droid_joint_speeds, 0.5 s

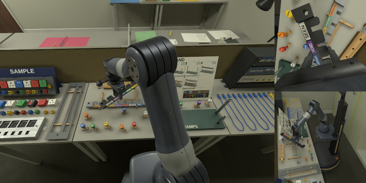R joints -29 41 78 0 60 80, 492 245 128, 0 1 -100, 77 64 0, 51. Torso joints 416. Head -3 50. Camera 18 150 717, 64 -3 -77, -5 -100 0

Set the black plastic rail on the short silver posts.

[0.20, -0.64, 0.62, -0.01, 0.02, -1.47, 0.62, 0.000, 0.00, 0.00]
